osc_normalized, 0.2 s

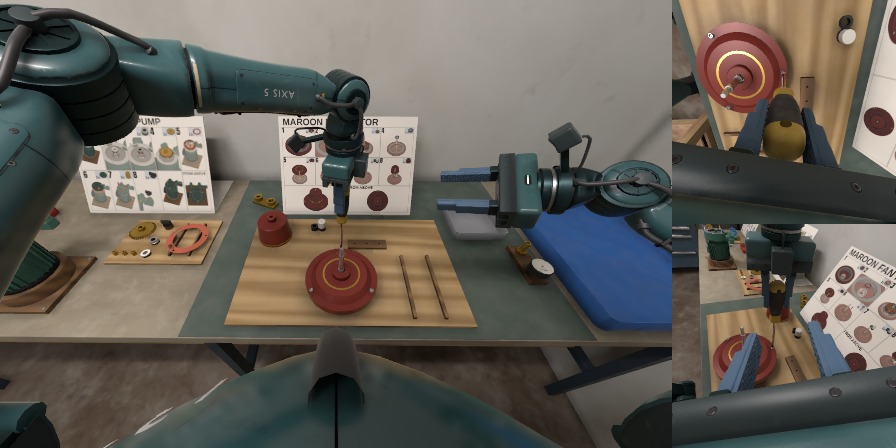R 443 -190 1091, 38 88 -28, 90 -29 32, 50. L 504 -12 1014, 0 0 -100, 96 -27 0, 33. Base. Head 0 45. Camera 111 0 1336, 71 0 -70, 0 -100 0

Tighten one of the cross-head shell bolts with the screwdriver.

[0.000, 0.000, 0.000, 0.000, 0.000, 0.000, 0.10, 0.000, 0.000, -0.023, 0.001, -0.001, 0.077, 0.66, 0.000, 0.000, 0.000, 0.000, 0.000]
